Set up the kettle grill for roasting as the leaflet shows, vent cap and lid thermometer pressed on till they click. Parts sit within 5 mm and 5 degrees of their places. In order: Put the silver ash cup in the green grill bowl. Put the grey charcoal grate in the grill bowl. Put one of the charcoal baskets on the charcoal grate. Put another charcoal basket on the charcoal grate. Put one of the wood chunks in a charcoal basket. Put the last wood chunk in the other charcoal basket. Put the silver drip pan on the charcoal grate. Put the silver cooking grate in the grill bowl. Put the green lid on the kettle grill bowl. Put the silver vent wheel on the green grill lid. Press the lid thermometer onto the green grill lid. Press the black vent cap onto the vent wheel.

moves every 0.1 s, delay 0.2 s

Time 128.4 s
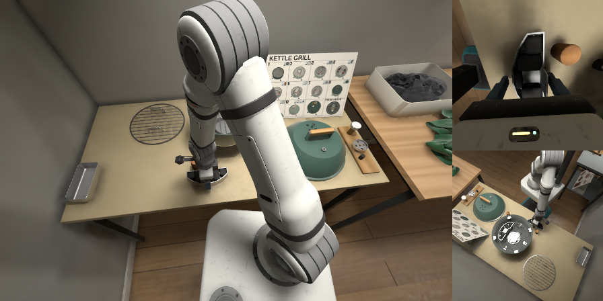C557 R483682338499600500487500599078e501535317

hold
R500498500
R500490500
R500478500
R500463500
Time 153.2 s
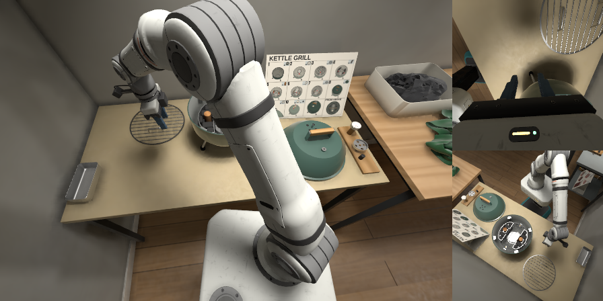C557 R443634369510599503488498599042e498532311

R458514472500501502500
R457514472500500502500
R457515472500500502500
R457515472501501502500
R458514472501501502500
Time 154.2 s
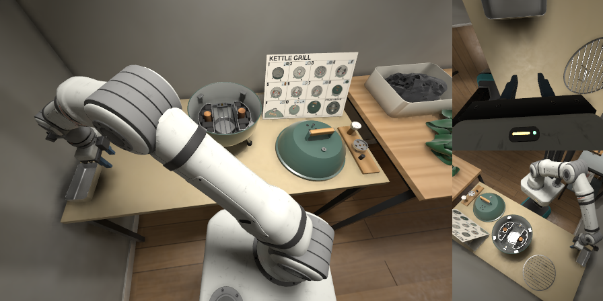C557 R396650338505600505491495599042e471549301

R457514472500501502500
R457515473500501503500
R458516473501501503500
R460518473
R464520476500500502500
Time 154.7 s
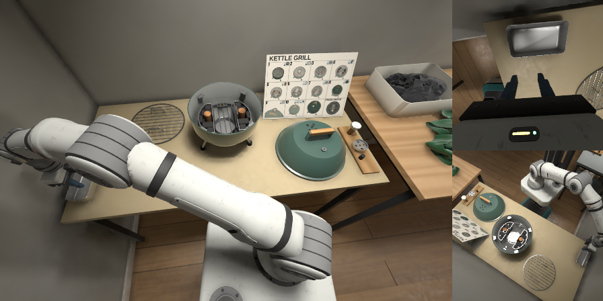C557 R373658323501600506492494599042e457565295

R475520484
R486516491
R494509497
hold
R500500500
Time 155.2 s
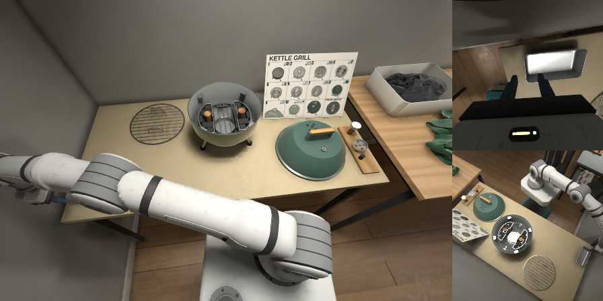C557 R359668313500600507492493599042e447585290

hold
R500502500500500500478
R500511500
R500521499
R500527499
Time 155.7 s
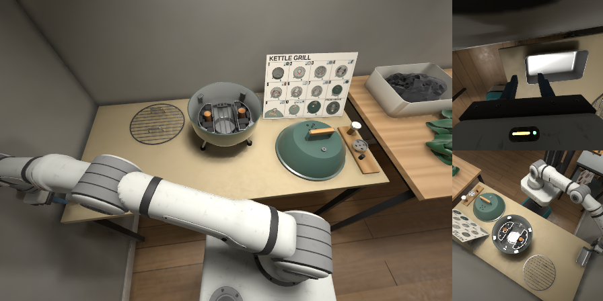C557 R359669313499600507492493599042e447586290

R500528500501501500500
R500525500
R500519500500500500500
R500510500
hold
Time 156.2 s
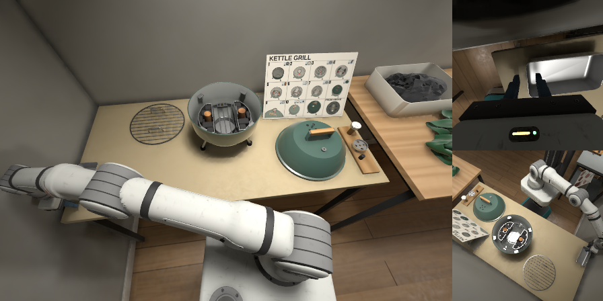C557 R359683313500600507493493599028e445594290

hold
hold
hold
R500500500
hold
hold
R500500500500500500480
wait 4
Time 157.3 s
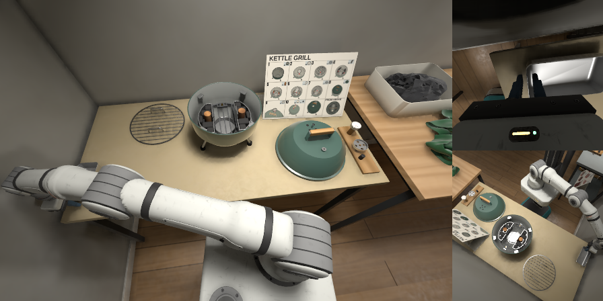C557 R359684313500600507493493599015e445596290

hold
R500495500
R500487500
R505476502
R514466506
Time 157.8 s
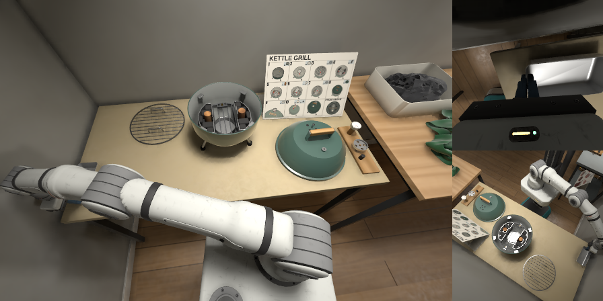C557 R359683313500600507493493600002e445596290

R524461511
R533464515
R540470518
R544475519500499499500
R545478520
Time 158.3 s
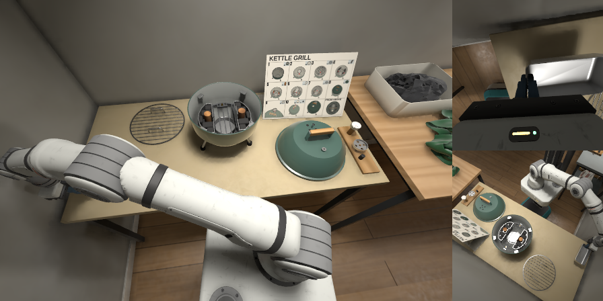C557 R370666318499600507493493600002e452573292

R545479520
R545478520
R546478520501499500500
R545479520
R545479520
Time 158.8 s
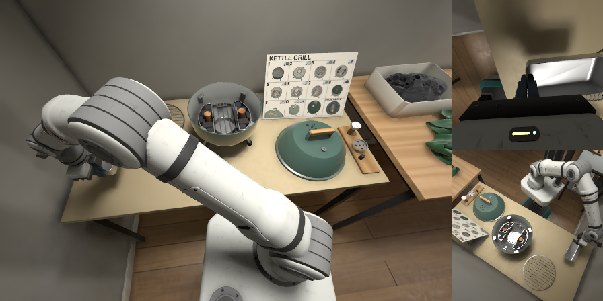C557 R395654329499600507492493599002e468550296

R545478520500500499500
R545478520500499499500
R545479520
R545479521
R545479521
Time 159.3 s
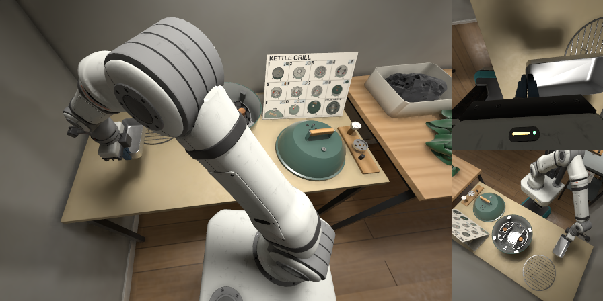C557 R420642340499600507490493599002e486534298

R546480521
R547482520500499499500
R547484521
R547487521
R548490521501500499500
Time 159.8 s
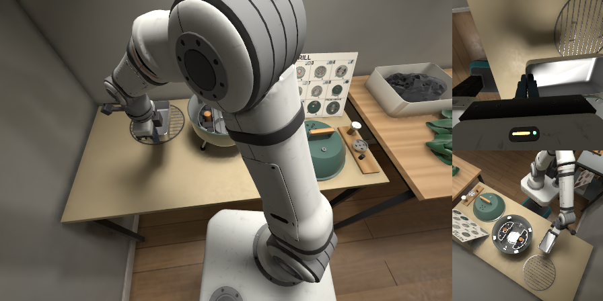C557 R445632351499600507489493599002e504524298

R548492522
R548494522
R549496522500499500500
R549498522
R549500523501499499500
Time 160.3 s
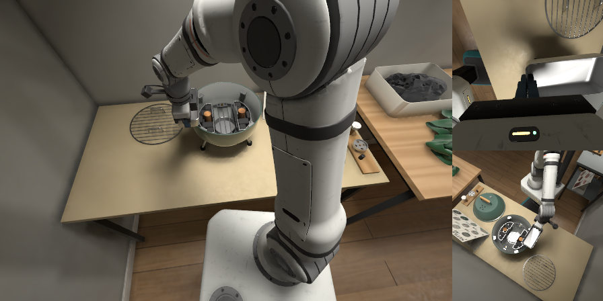C557 R471627363499600507489493599002e518519297

R549504522
R545511520
R539520518
R527525513
R514524507
